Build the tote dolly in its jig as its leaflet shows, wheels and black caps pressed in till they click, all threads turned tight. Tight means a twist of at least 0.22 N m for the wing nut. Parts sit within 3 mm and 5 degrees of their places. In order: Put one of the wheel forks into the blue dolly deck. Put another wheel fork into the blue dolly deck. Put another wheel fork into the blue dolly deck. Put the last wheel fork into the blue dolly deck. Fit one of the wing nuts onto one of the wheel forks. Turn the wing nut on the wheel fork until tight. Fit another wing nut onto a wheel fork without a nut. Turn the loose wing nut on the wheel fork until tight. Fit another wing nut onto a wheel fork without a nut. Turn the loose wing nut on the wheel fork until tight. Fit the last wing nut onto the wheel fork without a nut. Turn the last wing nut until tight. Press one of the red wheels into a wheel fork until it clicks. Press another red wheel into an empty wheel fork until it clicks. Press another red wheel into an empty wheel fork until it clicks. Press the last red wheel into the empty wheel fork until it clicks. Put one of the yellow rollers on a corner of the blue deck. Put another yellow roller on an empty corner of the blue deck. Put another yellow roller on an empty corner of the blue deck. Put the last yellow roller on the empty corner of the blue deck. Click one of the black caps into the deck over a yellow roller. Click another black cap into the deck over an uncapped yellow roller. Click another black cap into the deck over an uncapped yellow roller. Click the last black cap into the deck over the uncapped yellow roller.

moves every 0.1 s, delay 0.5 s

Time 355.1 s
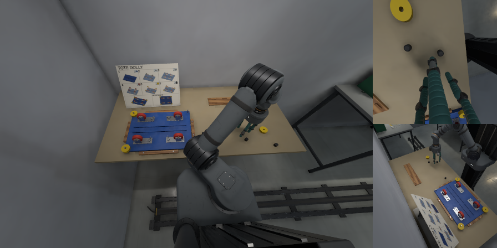C555 R596666355499600499548500412062e558558327

R542504511501498499500
R532503509501498499500
R518501505
hold
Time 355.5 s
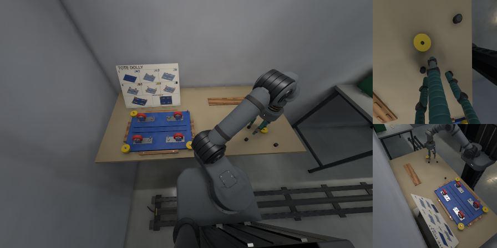C555 R618668360499600499552500415062e575567333

hold
R499500500
R500502500
R501512500500499500500
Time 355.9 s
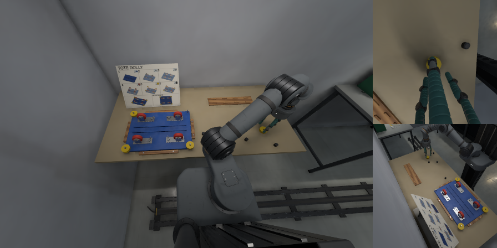C555 R632669364499600499554500416062e586572336

R502521499
R502520500
R500514500
R499508500
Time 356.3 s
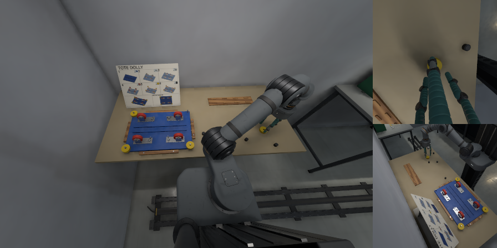C555 R632669364500600500554500416062e586572336

R499504500
hold
hold
R500500500500500500481
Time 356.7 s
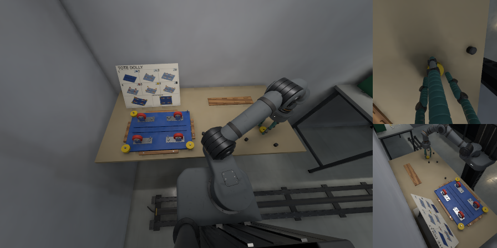C555 R633677363500600500555500417062e588576337

hold
hold
hold
hold
hold
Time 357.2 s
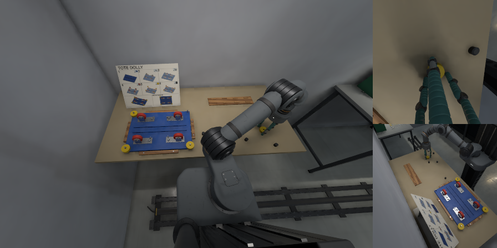C555 R633678364500600500555500416062e588577337

hold
hold
R500486500
R498472501
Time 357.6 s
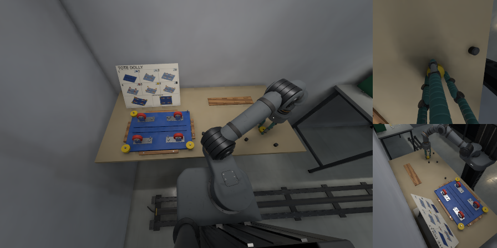C555 R633678364500600500555500416046e588577337

R488463503
R476463506
R464471510
R455483513e465487502
R451492514e463491502
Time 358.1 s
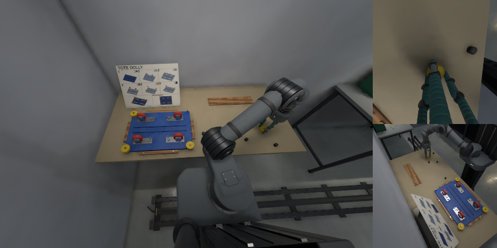C555 R632672364500600500555500417046e586573336

R450497514
R450499514
R450500515
R449500515
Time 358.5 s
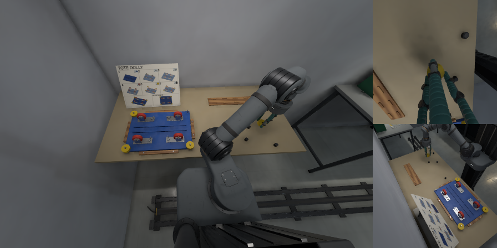C555 R615659369500600501555500417046e573565335

R450500514500500500500
R450500514
R450500514
R449500515
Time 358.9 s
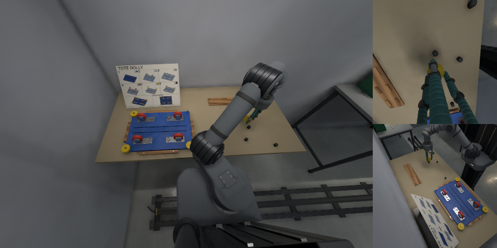C555 R596659374500600500555500416046e558561336

R450500515
R450500515
R450500514e471505501
R450500514e472505502
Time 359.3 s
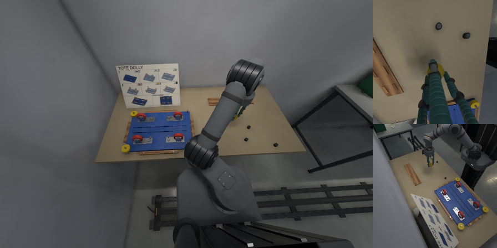C555 R571659381500600500555500416046e544559337

R450500514
R450500515
R450500515
R450500515
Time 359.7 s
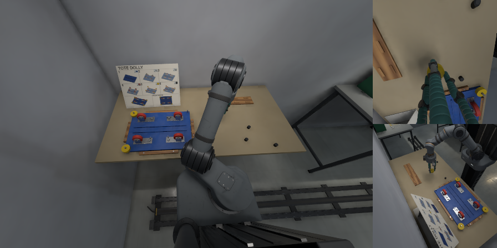C555 R552659387500600500555500416046e531559338

R452500514
R459500512
R469500509
R483500505
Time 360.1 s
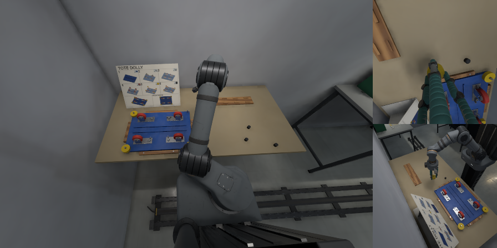C555 R527659394500600500555499416046e519561341

hold
R500500500
hold
R498500500
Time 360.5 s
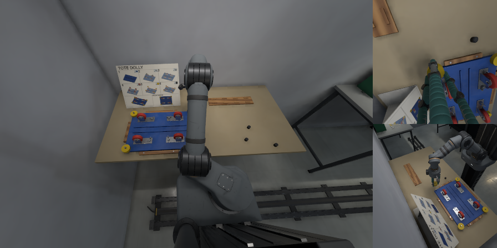C555 R512659398501600499555499416046e510564344

R491503502
R483505504
R484507504
R489507503
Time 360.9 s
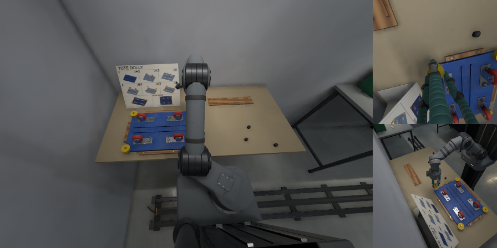C555 R510659399500600500555500416046e510564344

R495508501
R498508501501500500500
R500510500
R500510500
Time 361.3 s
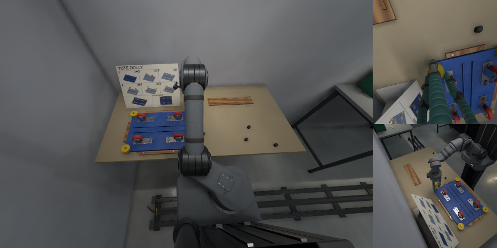C555 R505661400500600500555500416046e507566345

R501510500
R501510500
R500511500
R499512500
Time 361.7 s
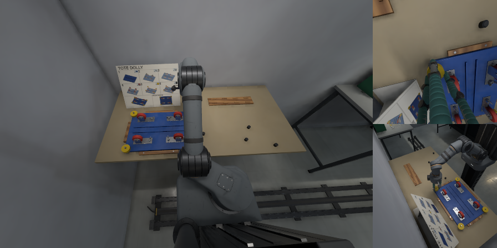C555 R503665400500600500555500416046e506568346

R500511500
R500508500e499507501
R500504500e499506500
hold
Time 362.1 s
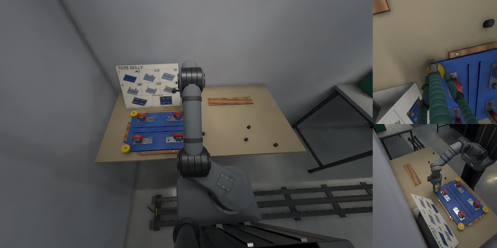C555 R504670400500600500555500416046e506570347

hold
R500500500
R500500500500500500510
hold
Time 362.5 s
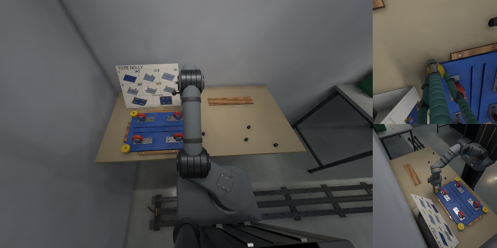C555 R504673400500600500555500416046e506573348

hold
hold
hold
hold
R500486500
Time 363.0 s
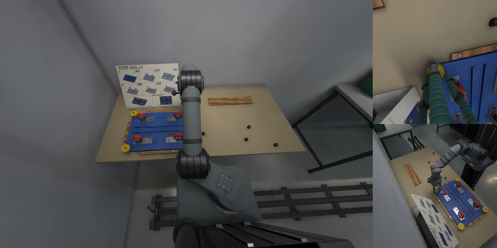C555 R504673400500600500555500416049e506573348

R502472499
R514467495
R529472491499501500477
R542483488
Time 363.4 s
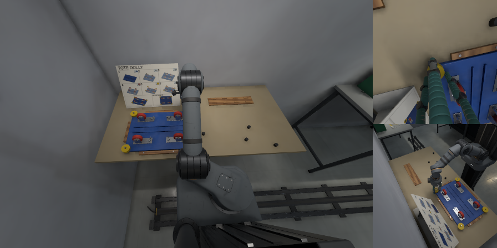C555 R504673400500600500555500416057e506573348

R549495486
R552503485
R552505484
R552505485
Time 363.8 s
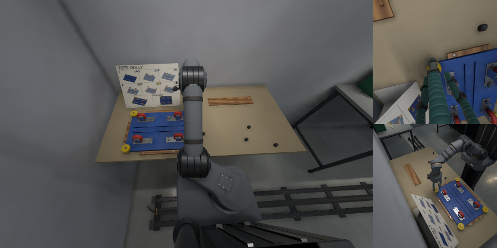C555 R510661398500600501555500416055e509565344

R552505485
R552505485e527501496
R552505485e528502497
R551505485e529503499
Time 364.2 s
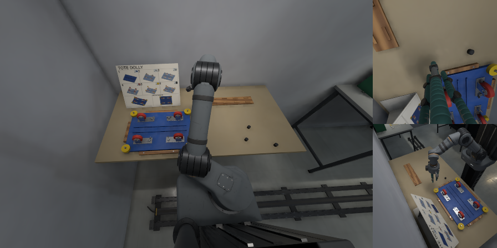C555 R532660392500600500554500416034e521561340

R552506485e530504499
R552506484
R551505484500500500500
R551505485
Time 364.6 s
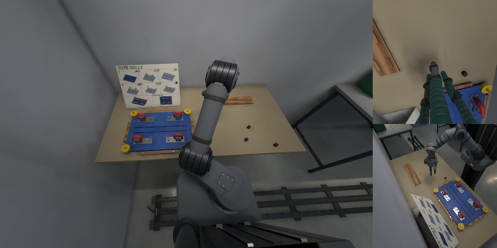C555 R557663385500600500554500416034e533560339

R552505485
R551505485
R550505486
R542504487
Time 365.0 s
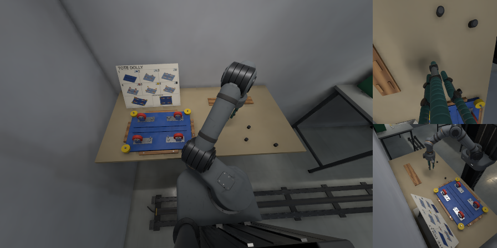C555 R577665379500600500554500416034e547562338

R533503490
R518502495
R506501498
hold
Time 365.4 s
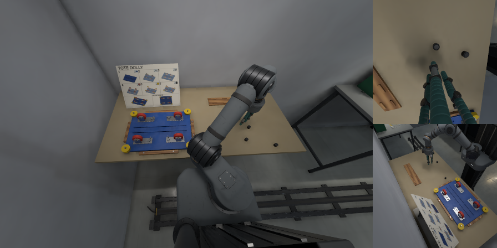C555 R602668371500600500554500416034e562565337

hold
R502509501
R505517502
R504518501
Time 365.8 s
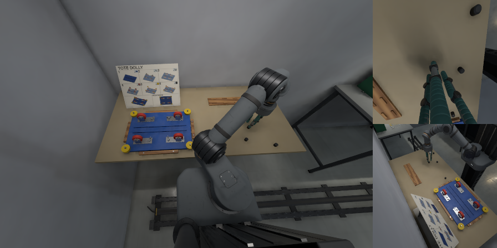C555 R609668369500600500555500416034e569567337

R501515500
R499511500
R500508500
R501506500
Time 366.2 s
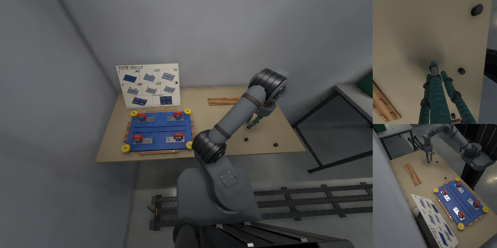C555 R610672370500600500554500416034e570569338

hold
R500501500
R500500500500500500466
hold
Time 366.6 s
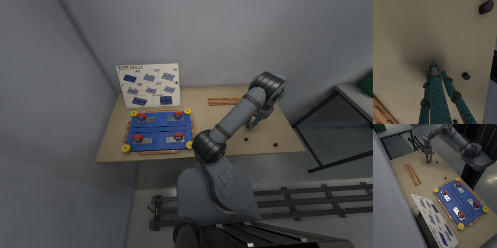C555 R610677370500600500554500416034e572572339

hold
hold
hold
hold
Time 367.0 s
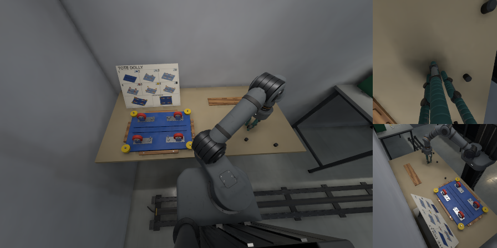C555 R610678370500600500554500416033e572572339

hold
hold
hold
hold
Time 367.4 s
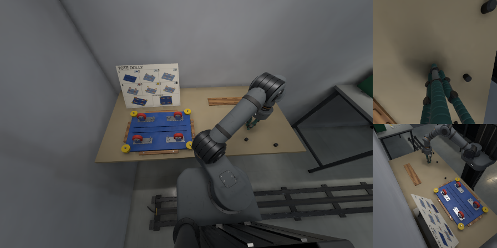C555 R610678370500600500554500416020e572572339

R499486500e494494496
R497472501e490487494
R486463504
R474463508499500500500
R462472512
R453484513
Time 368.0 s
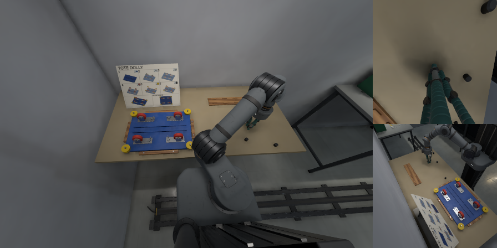C555 R610678370500600500554500416019e571571338

R450493514
R448497515
R448500516
R448501515
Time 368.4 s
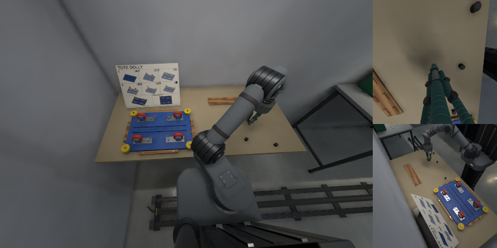C555 R602661372501600501554500416019e560562336

R449500515
R449500515
R449500515
R448500515
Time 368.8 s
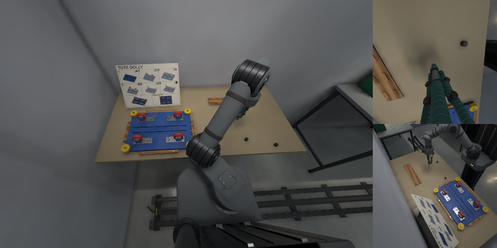C555 R580658379501600500554499416019e546559337

R448500516e471506504
R449501515
R449501515
R450501515
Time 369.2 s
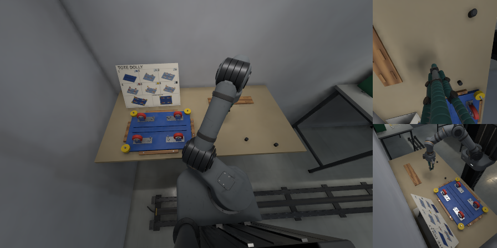C555 R558659385501600499554499416019e533558339

R450500515
R451500515
R457500513
R467500510
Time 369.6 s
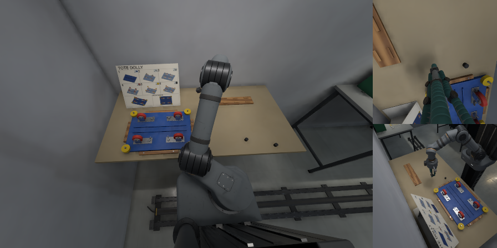C555 R532660392500600499554499416019e521561341

R482500505
hold
hold
hold
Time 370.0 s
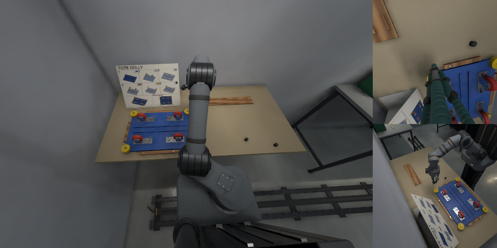C555 R513660398501600499554499416019e510565344

R494506501
R488512501501499499500
R490514501
R496511500
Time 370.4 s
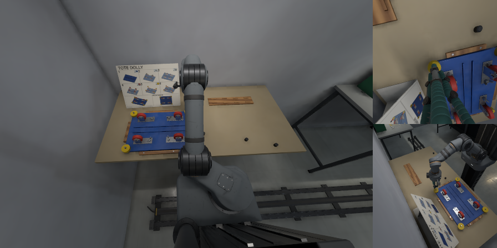C555 R507660400500600499554500416019e508565345

R501510500
R501510500
R500511500
R500511500
